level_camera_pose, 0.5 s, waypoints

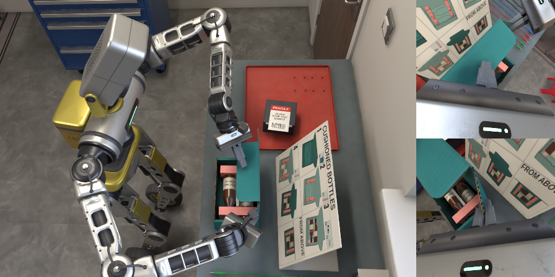R 47 1274 468, 39 72 57, 82 0 -57, 2. L 22 1202 634, 30 74 -60, -89 0 -45, 0. Base. Camera 1438, -6 85 52, 100 7 0
R512819367539572557582500443002 L506800408530574440411500455000 B500500500

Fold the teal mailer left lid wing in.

R511819368546572552574501433000 L516791422525576440409497459001
